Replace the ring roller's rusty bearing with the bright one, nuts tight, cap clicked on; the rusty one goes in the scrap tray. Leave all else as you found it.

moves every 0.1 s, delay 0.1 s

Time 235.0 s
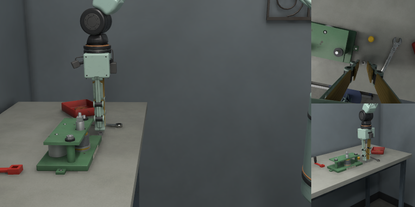C514 R454601571500600500495500600032e529426558

R500513500
R500508500
R500503500
hold
hold
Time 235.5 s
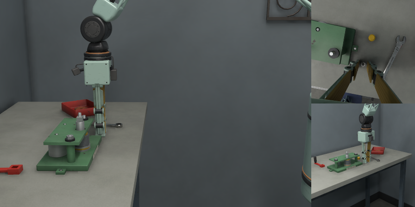C514 R455605571500600500496500600032e527429559

R500500500500500500476
hold
hold
hold
hold
hold
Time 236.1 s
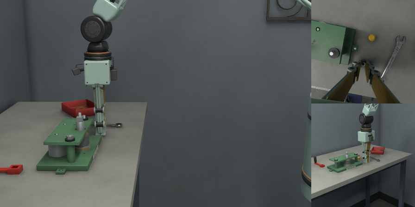C514 R455605571500600500496500600016e527429559

hold
hold
R500491500
R499481500
R499465498500495500500
R498456494500487500500
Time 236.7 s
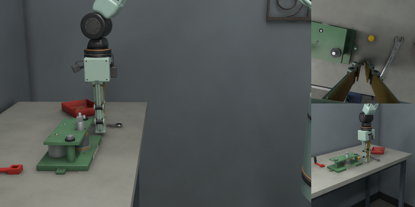C514 R454600571499600500495500600016e531424558

R495456488500474499500
R492465484500462499500
R491477482500457499500
R491483481499457499500
R491486481499457500500
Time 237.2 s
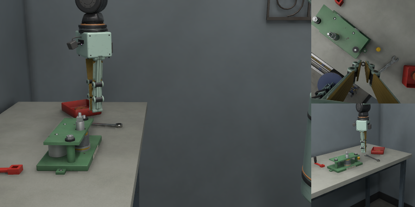C514 R451580564499600500439499579016e537416552

R491487482500457500500
R492485482500457500500
R491487482500458500500
R492497484499463500500
R494509487499470500500
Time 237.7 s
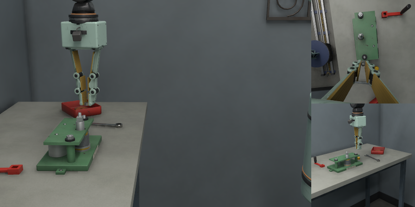C514 R446573554500600500401500511016e537415546

R496519492499482500500
R498519497500493500500
R500512500500498501500
hold
hold
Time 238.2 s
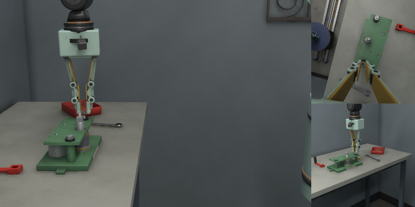C514 R445581551500600500401500487016e534419545

R500500500
hold
hold
R500502500
R499505500
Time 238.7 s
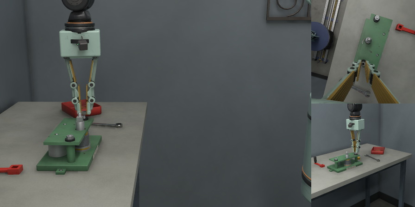C514 R445581551500600500401500488016e533419545

R499506500
R500505500
hold
hold
R500500500
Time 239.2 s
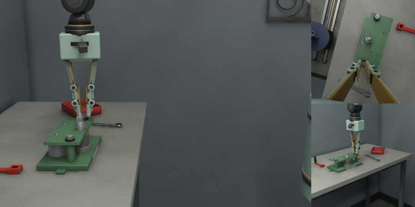C514 R445583551500600500401500488016e533420545

hold
hold
hold
R500501500500517500505
R500501500500534500500
R500502500500540500500
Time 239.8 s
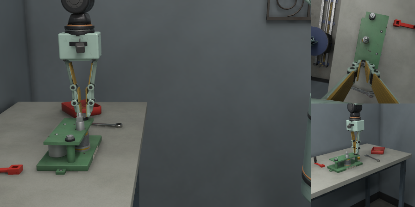C514 R445583551500600500401500512016e533420545

R500502500500541500500
R500502500500541500500
R500502500500541500500
R499502500500541500500
R499502500500541500500
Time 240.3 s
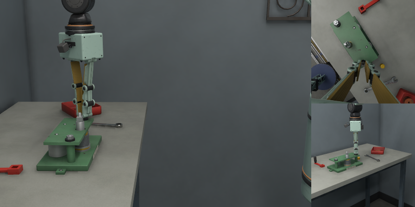C514 R445583551500600500437500578016e533420545

R499502500500540500500
R499502500500540501500
R499502501500541501500
R499502501500541500500
R499502501500540500500
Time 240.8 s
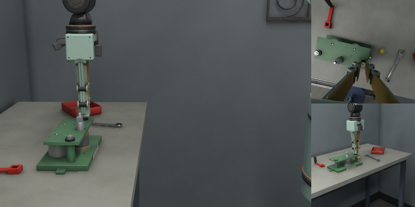C514 R445583551500600500509500600016e533420545

R499502501500540500500
R499502501500541501500
R499502501500541500500
R499502501500541500500
R499502502500541500500
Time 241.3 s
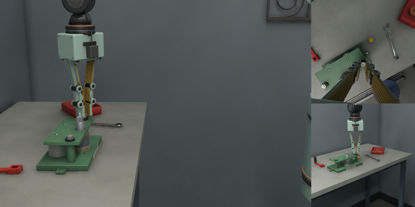C514 R445583551500600500575500566016e533420545

R499502502500541500500
R499502502501540500500
R499502502501540500500
R500502502501541500500
R500502502500541500500
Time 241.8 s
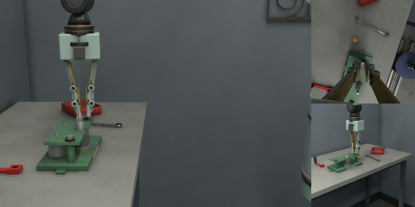C514 R445583551500600500600500496016e532420545

R500502502500541501500
R500502502500541500500
R500502502501541500500
R501501502501540500500
R501501502501540500500
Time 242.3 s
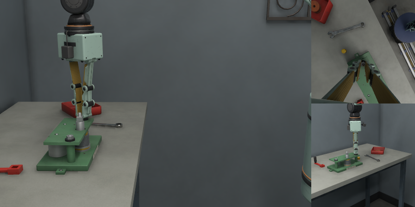C514 R444583551500600500569500428016e533420545

R501501502500541500500
R501501501500541499500
R501501501500535500510
R501501501500521500500
hold
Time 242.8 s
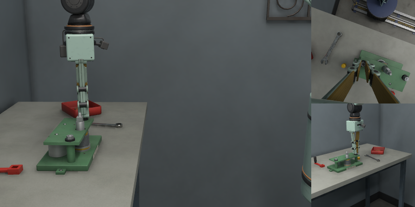C514 R445583551500600500513500401019e533420545

hold
R500500500500494500500
R500500500500479500500
R500500500500465500500
R500500500500459500500
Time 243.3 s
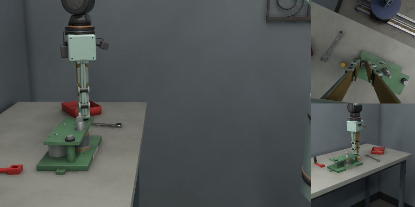C514 R445583551500600500539500408026e533420545

R500500500500459500500
R500500500500459500500
R500500500500459500500
R500500500500459500500
R500500500500459500500
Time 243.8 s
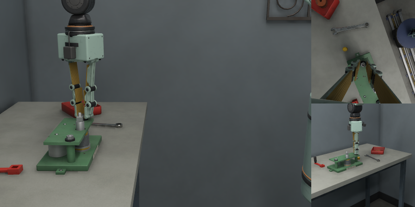C514 R445583551500600500593500463026e533420545

R500500500501459500500
R500500500501459500500
R500500500500459500500
R500500500500460500500
R500500500500460500500
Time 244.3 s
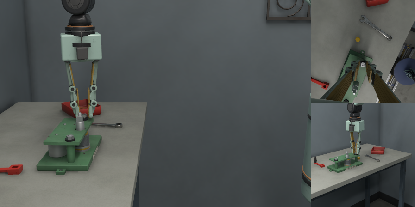C514 R445583551500600500589500545026e533420545

R500499500500460500500
R500499501500461500500
R500500500500461500500
R500501500500461500500
R500500500500461500500
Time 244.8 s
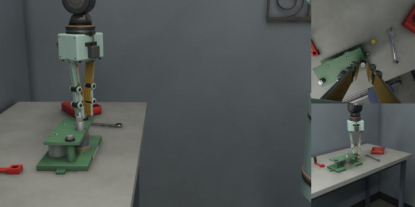C514 R445583551499600500535500594026e533420545

R500499500500460500500
R499500500500460500500
R500500500500461500500
R500500500500461500500
R500500500500460500500
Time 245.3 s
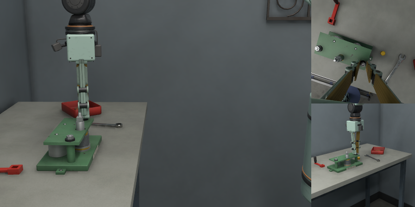C514 R445583551500600499468500595026e533420545

R500501500500460500500
R500500500500459500500
R500499500501459500500
R500500500501459500500
R501500500500459500500
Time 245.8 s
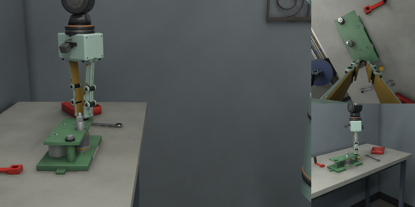C514 R445583551500600500411500545026e533420545

R501500500500459500500
R500500500500459500500
R500500499500459500500
R500500500500459500500
R500500500500459500500
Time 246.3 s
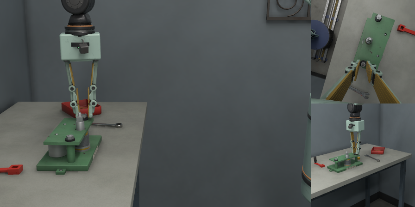C514 R445583551500600500405500469026e533420545

R500500500500464500484
R500500500500480500500
hold
hold
hold
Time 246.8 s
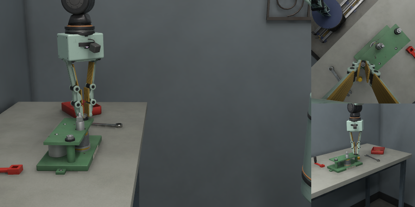C514 R445583551500600500420500440016e533420545

hold
R500500500500505500500
R500500500500520500500
R500500500500535500500
R500500500500541500500
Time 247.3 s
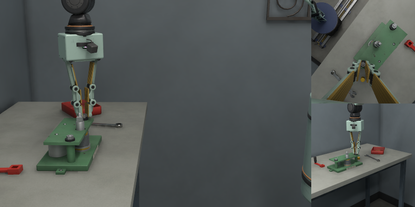C514 R445583551500600500406500465016e533420545

R500500500500541500500
R500500500500541500500
R500500500500541500500
R500500500500541500500
R500500500500541500500
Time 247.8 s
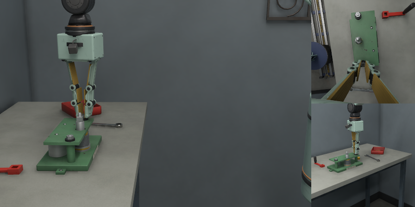C514 R445583551500600500409500541016e533420545

R500500500500541500500
R500500500499541500500
R500500500500541500500
R500500500500540500500
R500500500500540500500
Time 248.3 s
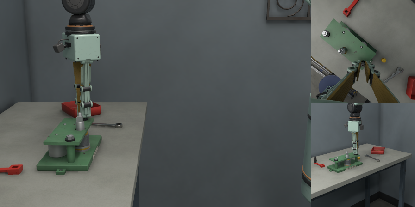C514 R445583551500600500464500593016e533420545

R500500501499539500500
R500500500500539500500
R500500500500539500500
R500500500500540500500
R500500501500540500500
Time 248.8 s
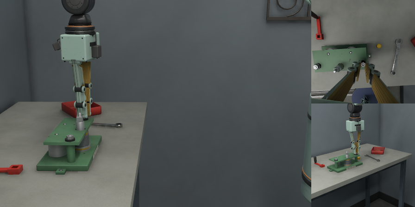C514 R445583551500600500544500590016e533420545

R500500500500540500500
R500500500500539500500
R500500500500539500500
R500500501500539500500
R500500501500540500500
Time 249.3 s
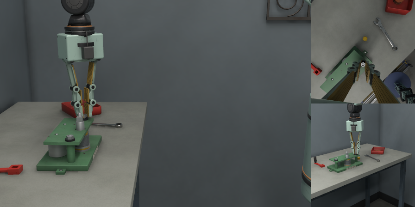C514 R445583551500600500590500543016e532420545

R500500501500541500500
R500500500500541500500
R500500500500541501500
R500500501500541500500
R500500501500541500500
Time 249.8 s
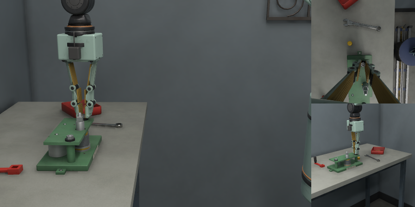C514 R445583551500600500594500467016e532420545

R500500501500541500500
R500500500501541500500
R500500500500541500500
R500500500500541500500
R500500501500541501500
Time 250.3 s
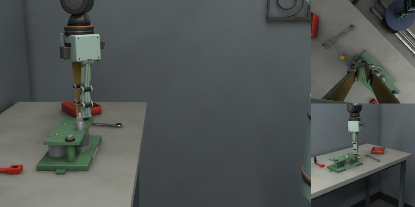C514 R445583551500600500544500410016e532420545

R500500501500536500500
R500500501500520500500
hold
hold
R500500500500500500510
hold
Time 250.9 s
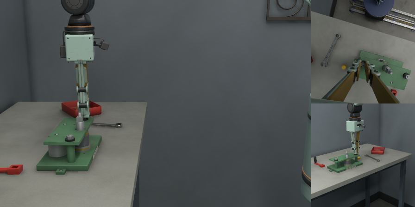C514 R445583551500600500512500401016e532420545

hold
hold
hold
R500500500500487500500
R500500500500471500500
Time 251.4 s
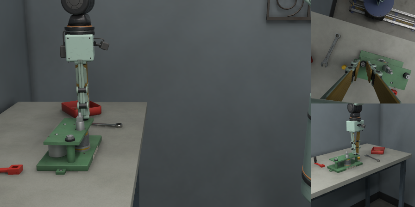C514 R445583551500600500514500401026e532420545

R500500500500461500500
R500500500500459500500
R500500500500459500500
R500500500500459500500
R500500500500459500500
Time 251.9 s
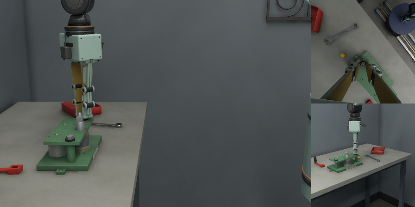C514 R445583551500600500577500436026e532420545

R500500500500459500500
R500500500500459500500
R500500500500459500500
R500500500500459500500
R500499500500459500500
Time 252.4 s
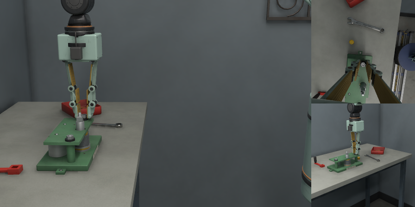C514 R445583551500600500600500508026e532420545

R500499500500460500500
R500500500500461500500
R500501500500461500500
R500500500500461500500
R500500500500460500500
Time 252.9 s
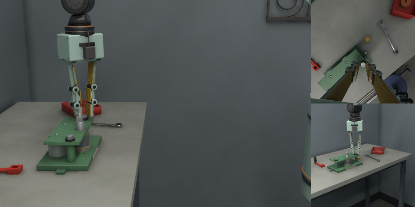C514 R445583551500600500567500575026e533420545

R500500500500460500500
R500500500500461500500
R500500500500461500500
R500500500500460500500
R500500500500460500500
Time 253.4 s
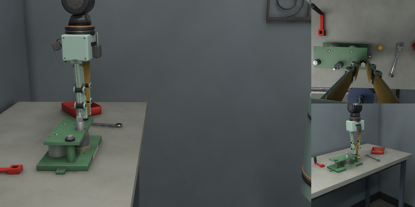C514 R445583551500600500498500600026e533420545

R500500500500461500500
R500500500500460500500
R500500500500459500500
R500500500500459500500
R500500500500459500500
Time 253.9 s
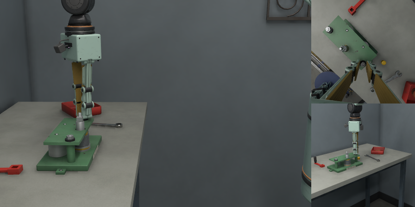C514 R445583551500600500429500570026e532420545

R500500500500459500500
R500500500500459500500
R500500500500459500500
R500500500500460500500
R500500500500460500500
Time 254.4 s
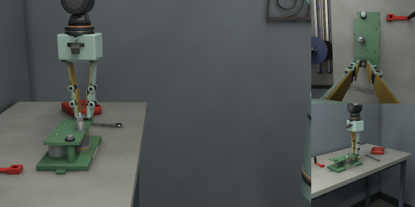C514 R445583551500600500400500492026e532420545

R500500500500459500500
R500500500500459500484
R501500500500472500500
R500500500500489500500
R500500500500498500500
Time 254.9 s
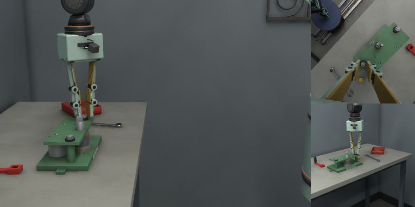C514 R445583551500600500420500440023e532420545

hold
hold
hold
R500500500500512500500
R500500500500529500500
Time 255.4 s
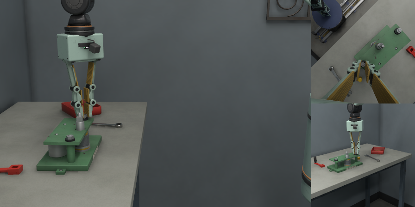C514 R445583551500600500416500446016e532420545

R500500500500539500500
R500500500500541500500
R500500500500541500500
R500500500500541500500
R500500500500541500500
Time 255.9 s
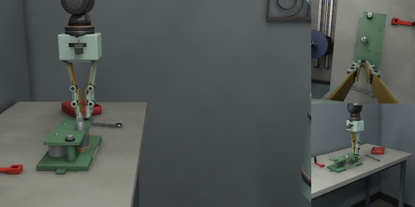C514 R445583551500600500402500519016e532420545

R500500500500541500500
R500500500500541500500
R500500500500541500500
R500500500500541500500
R500500500500541500500
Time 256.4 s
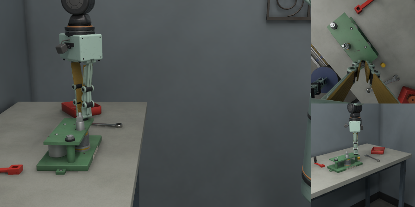C514 R445583551500600500443500582016e532420545

R500500500500540500500
R500500500500539500500
R500500500500539500500
R500500500500540500500
R500500500500540500500
